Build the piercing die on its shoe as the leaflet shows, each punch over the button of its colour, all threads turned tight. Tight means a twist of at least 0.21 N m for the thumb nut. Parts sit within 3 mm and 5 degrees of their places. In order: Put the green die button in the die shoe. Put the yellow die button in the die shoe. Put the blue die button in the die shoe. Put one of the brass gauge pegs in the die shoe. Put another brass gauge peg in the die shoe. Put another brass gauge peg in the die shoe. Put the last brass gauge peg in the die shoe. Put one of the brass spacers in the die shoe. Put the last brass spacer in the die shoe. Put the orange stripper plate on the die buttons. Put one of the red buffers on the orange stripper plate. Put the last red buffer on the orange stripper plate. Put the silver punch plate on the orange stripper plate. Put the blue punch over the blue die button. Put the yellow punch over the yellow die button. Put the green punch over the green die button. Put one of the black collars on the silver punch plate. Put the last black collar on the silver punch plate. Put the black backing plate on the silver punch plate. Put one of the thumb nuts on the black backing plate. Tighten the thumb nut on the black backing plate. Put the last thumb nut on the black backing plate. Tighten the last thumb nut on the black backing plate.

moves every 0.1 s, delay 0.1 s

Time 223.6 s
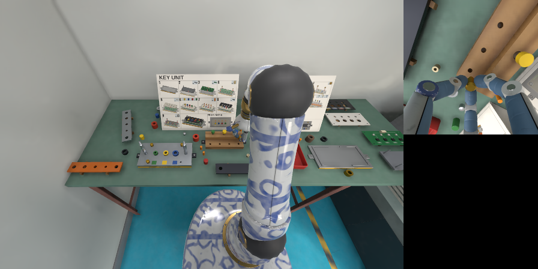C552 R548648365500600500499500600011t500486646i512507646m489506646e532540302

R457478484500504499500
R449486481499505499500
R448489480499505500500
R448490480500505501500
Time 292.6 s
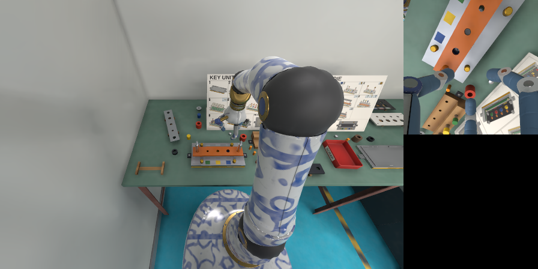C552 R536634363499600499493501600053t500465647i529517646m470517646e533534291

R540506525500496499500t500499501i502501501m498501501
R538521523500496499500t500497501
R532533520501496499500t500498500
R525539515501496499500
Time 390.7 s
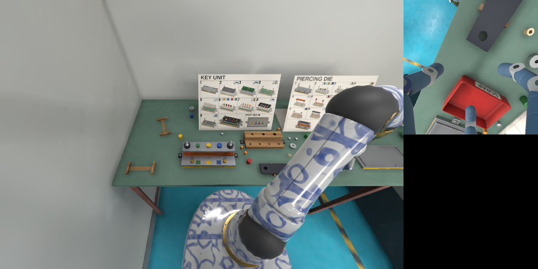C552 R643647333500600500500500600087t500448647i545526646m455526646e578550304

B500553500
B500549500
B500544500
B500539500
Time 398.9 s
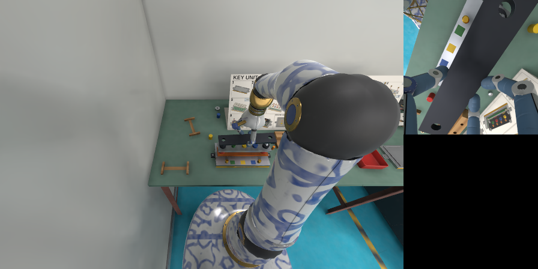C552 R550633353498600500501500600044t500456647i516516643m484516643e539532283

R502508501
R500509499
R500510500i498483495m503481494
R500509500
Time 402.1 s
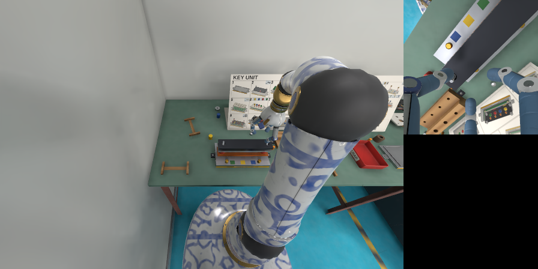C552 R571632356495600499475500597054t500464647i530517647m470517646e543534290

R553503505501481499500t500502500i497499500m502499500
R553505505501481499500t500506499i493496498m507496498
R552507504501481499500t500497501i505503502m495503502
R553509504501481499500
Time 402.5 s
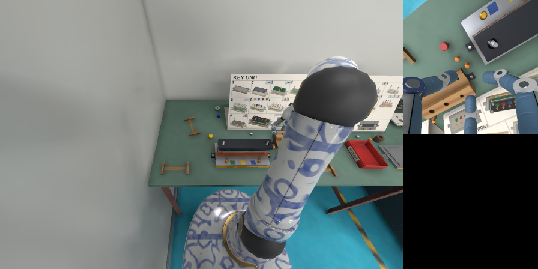C552 R593633358495600499450499586040t500470646i524514645m477513645e551539298

R552511504502482499500
R552511505502481499500i502501500
R552511505501481498500
R552512505501481498500
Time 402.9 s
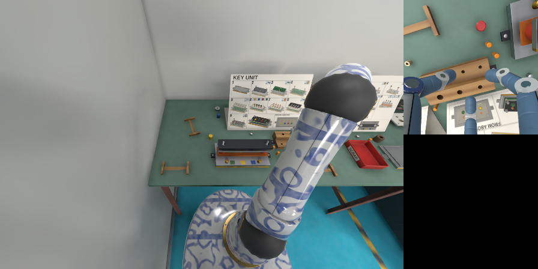C552 R615637359496600499428498570049t500467646i528516647m472516647e564546306

R552512505501481499500
R552512505501481499500
R552512505501482499500
R551513505501482499500
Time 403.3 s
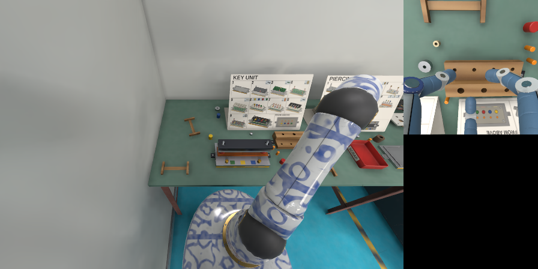C552 R637642361497600499412498547049t500467646i528516647m472516647e579558311

R550515505501481498500
R548519506501481498500
R538525505501483499500
R521532502501486499500
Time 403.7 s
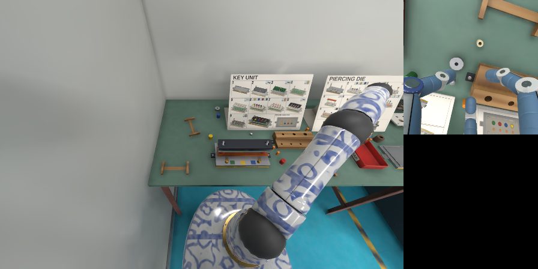C552 R658648363499600499402499522049t500467646i528516647m472516647e595578314

R507531501501491499500
R501523502501496499500
R500515502
R500506501
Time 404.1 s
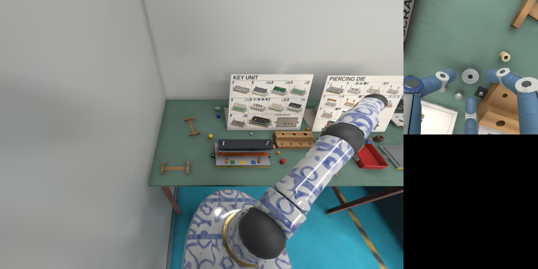C552 R664660363499600500400499508049t500467646i528516647m472516647e600589314

hold
R500499500
hold
R500502500
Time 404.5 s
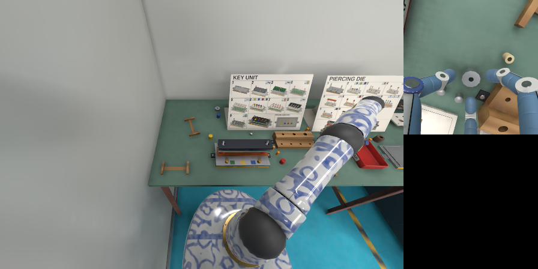C552 R664662363500600500400500508049t500467646i528516647m472516647e600589314

R499506500
R499509500t500504500i497498500m503498500
R500510501t500503499i495497499m505497498
R500509500t500501500i499499500m502499500
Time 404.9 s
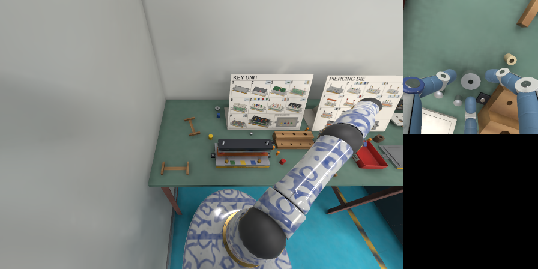C552 R663665363500600500400500508046t500469646i527516646m473515647e600589314

R500507500t500502499i498499499m503498499
R500504500t500507498i492495497m508495497
Rt500499500i499500500m501500500
Rt500503500i495497499m505497499
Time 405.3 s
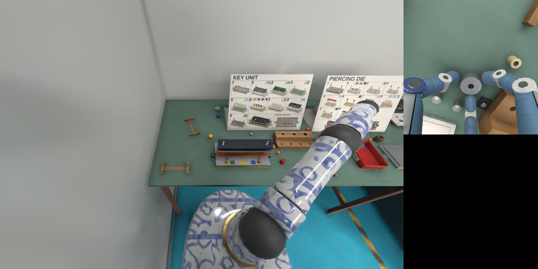C552 R664667364500600500400500508034t500474645i521512645m480512645e600590315

Rt500499502i502501502m498501502
Rt500502501i499499501m501499501
Rt500503501i498499502m502499502
Rt500505500
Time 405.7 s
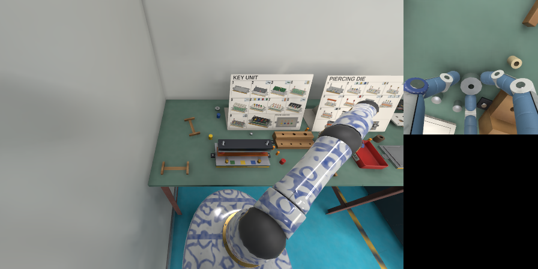C552 R664667364500600500400500508034t500474646i521512646m479512646e600590315

Rt500505500i496498500m504498500
Rt500505500i495497500m501500500
Rt500501500i497498499m503499499
Rt500505498i492495496m509495496
Rt500509496i487493493m514492493
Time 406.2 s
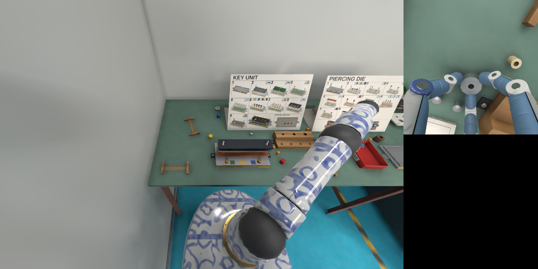C552 R664667364500600500400500508028t500478647i519511648m481511647e600590315

Rt500509496
hold
hold
R500496500
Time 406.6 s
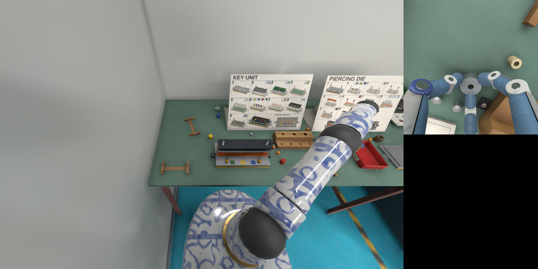C552 R664667364500600500400500508025t500479646i518510647m482510647e600590315

R500490500
R500479500
R498468499500499500500
R490461498500494500500t500509496i487494494
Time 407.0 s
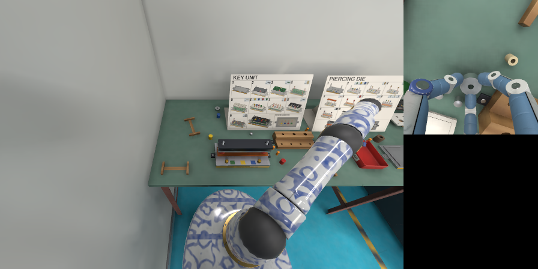C552 R664663364500600500400500508025t500479646i518510647m482510647e600589314

R479460497500489500500t500510495i486493493m515491492
R465468495500486500500t500511495i484492492m517490491e470448495
R454478494500485500500t500512495e464446492
R448484493499485501500i483492492
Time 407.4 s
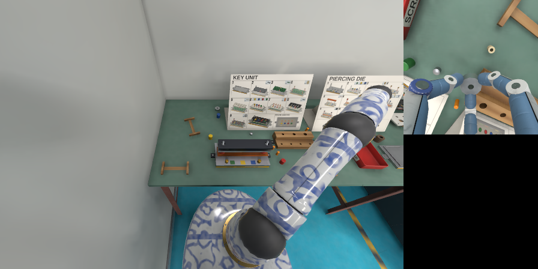C552 R655648363500600501400500495025t500479646i518510646m482510647e592572312

R447486492499484501500
R448487492499484501500
R448488493500485501500
R448488493500485501500
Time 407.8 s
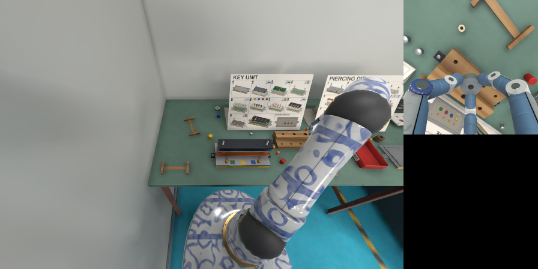C552 R634642359500600500404500473025t500479646i517510646m482510647e577553306

R448488493499484500500
R448488493499484500500
R448488493499485501500
R448488493500485501500
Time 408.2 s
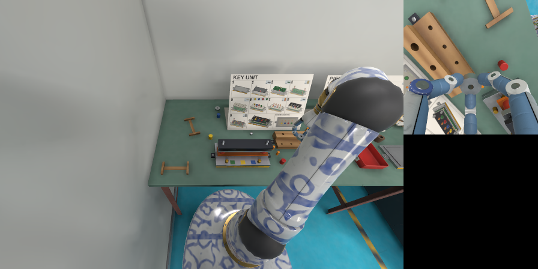C552 R612637356501600500412501452025t500479646i517510647m482510647e565542298

R448488493500484501500
R448489493499485501500
R450491494499485501500
R455495495499487501500
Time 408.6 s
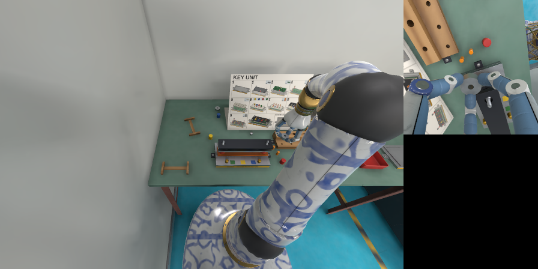C552 R590633353501600500425501434025t500479646i517510647m482510647e554535289

R462498495500489501500
R472500497500492501500
R481500497500494501500
R490501499
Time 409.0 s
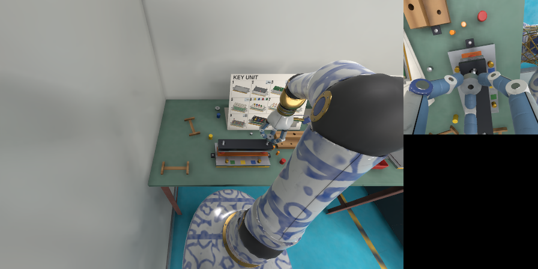C552 R574632351500600501437501423025t500479646i517510647m482510647e548532283

hold
hold
hold
hold
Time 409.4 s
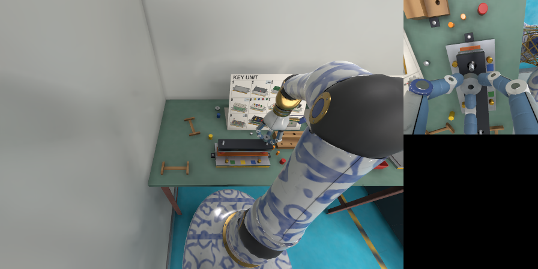C552 R571632351500600500439500421025t500479646i517510647m482510647e547532282

R502500499
R504501499
R506502499
R506502499
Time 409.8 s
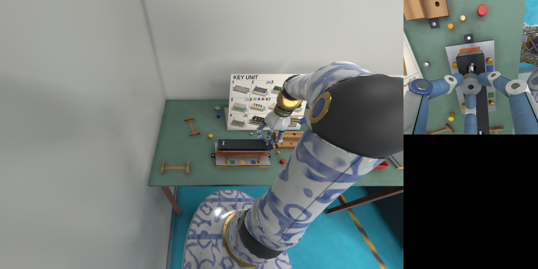C552 R573632351500600500439500421025t500479646i517510647m482510647e548532283

R505502498i483493492m518491491
R505502498
R504502499
hold
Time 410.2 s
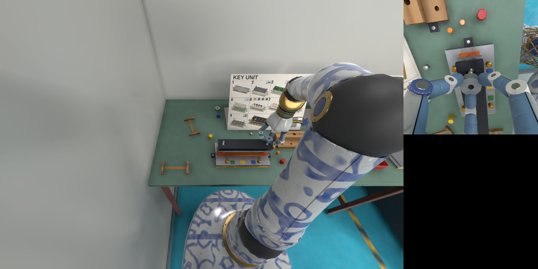C552 R575633350500600500439500421025t500480646i517510647m482510647e548532283

R501502500
R500504500
R500505500
R500505500
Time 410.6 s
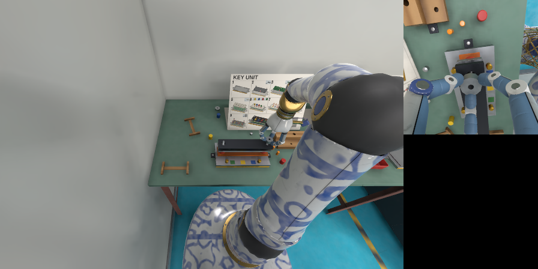C552 R575635350500600500439500421025t500480646i517510647m482510647e549533284

R500506500
R500506500
R500506500
R500504499
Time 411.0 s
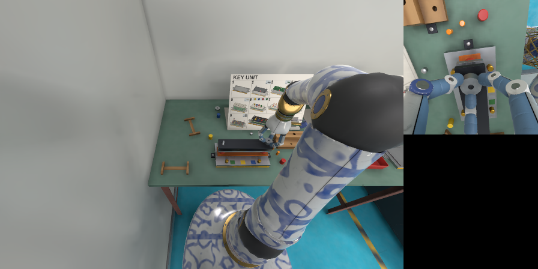C552 R575637350500600500439500421025t500480646i517510647m482510647e549533285

R500502500
R500500500
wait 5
R500500500500514500500
R500500499500529500500
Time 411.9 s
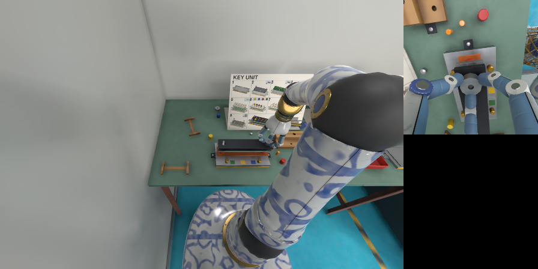C552 R575638350500600500439500421025t500480646i517510647m482510647e550533285

R500500499500545499500
R500500499500555499500
R500500499500560500500
R500500499500561500500
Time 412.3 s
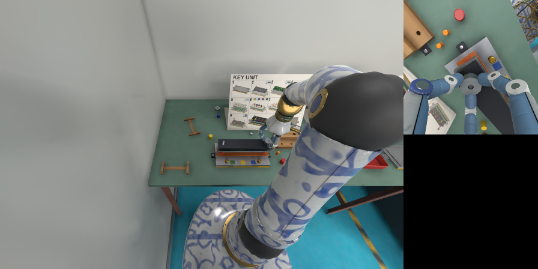C552 R575638350500600500405500468025t500480646i517510647m482510647e549533285

R499500500500561500500
R499500500500562500500
R500500500500561500500
R500500500500561499500
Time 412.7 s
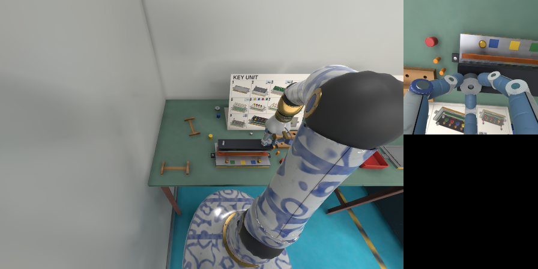C552 R575638350500600501415500552025t500480646i517510647m482510647e547533286

R500500500500561499500
R500500500500561500500
R500500500500562500500
R500500500500562500500t499511495i483494492m517489491
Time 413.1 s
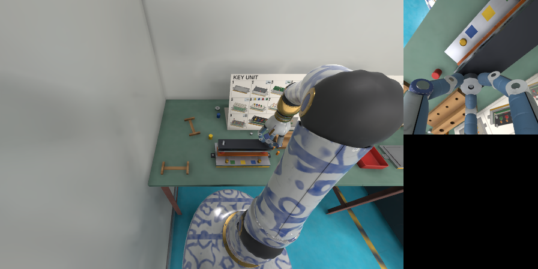C552 R575638350500600500485500599025t500480646i518510647m482511647e546533286

R500500500500562500500
R500500500500561500500
R500500500500561499500
R500500499500561499500
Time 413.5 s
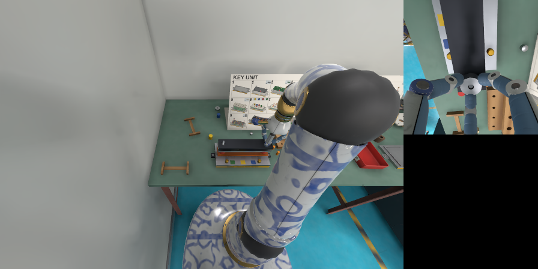C552 R575638350500600500567500574025t500480646i517510647m482510647e545533287

R500500499500562500500
R500500499500561500500
R500500499500561500500
R500500499500562499500
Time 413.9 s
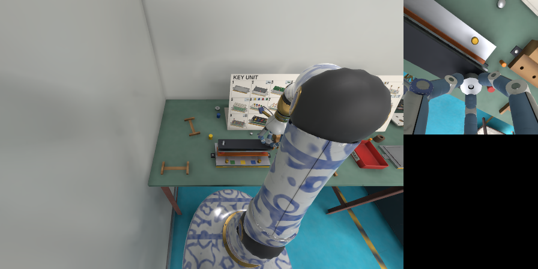C552 R575638350500600500600500496025t500480646i518510647m482510647e543533288

R500500499500562499500
R500500499500561500500
R500500499500562500500
R500500499500559500500
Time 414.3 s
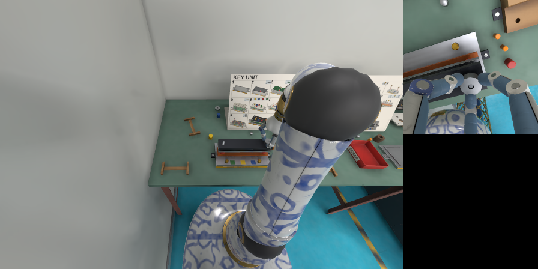C552 R575638350500600500560500420025t500480646i518510647m482510647e541534289

R499500499500551500500
R499500499500540500500t499509496i487496494m513492493
R499500499499525500500t500503499i495499498m505497498
R499500499499512500500t500499500i500501500m499500500
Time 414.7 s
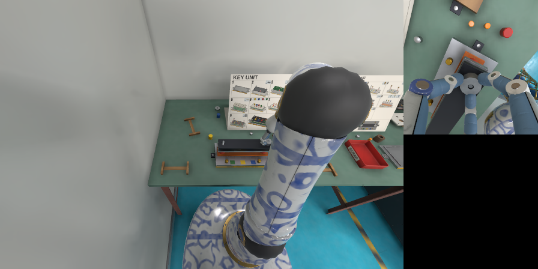C552 R575638350500600501491500400025t500479646i518510647m482510647e539534290

R499500499500497500500t500499500i501501500m499501500
R500500499500482500500t500499500m498501500
R500500499500463500500t500498500i501502500m498501500
R500500500500448500500t500496500i504503500m495503500
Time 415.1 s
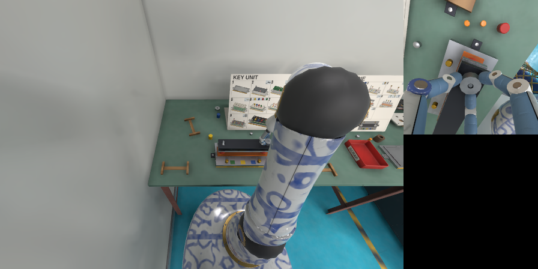C552 R575638350500600500492500400030t500476647i520511647m481511647e539534290

R500500500500442500500t500496500
R500500500500441501500t500498500
R500500500500441501500m499501500
R500499500500440501500
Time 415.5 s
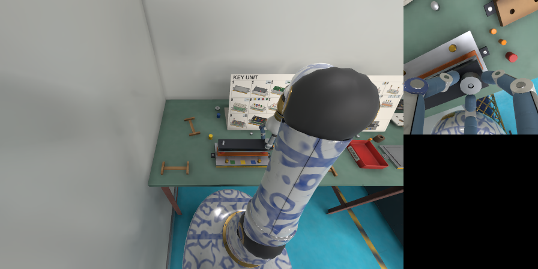C552 R575638350500600500565500424038t500473647i523513647m476513647e541534289

R500499500500440500500
R501500500500440500500
R501500500500440501500
R500500500500441501500
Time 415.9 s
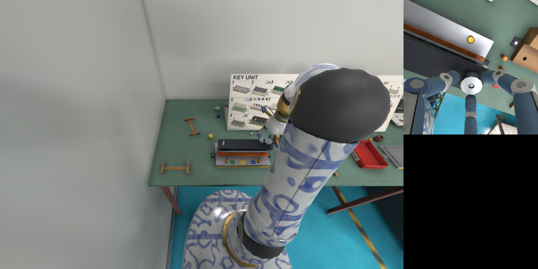C552 R575638350500600500600500500039t500473647i524514647m476514647e543533288

R500500500500441500500
R500500500500441500500
R500500501500441501500
R500500500499440501500
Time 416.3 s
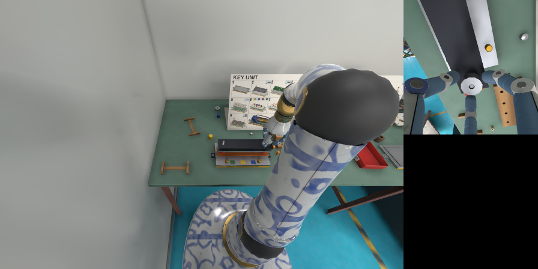C552 R575638350500600500566500575039t500473647i524514647m476514647e545533287

R500500500499440500500
R500500500500440500500
R500499500500440501500
R500499500500441501500
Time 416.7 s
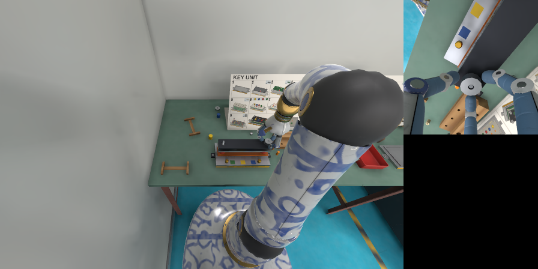C552 R575638350500600500486500599039t500473647i524514647m476514647e546533287

R500500500500441500500
R500500500500441500500
R500500500500440500500
R500500500500441501500
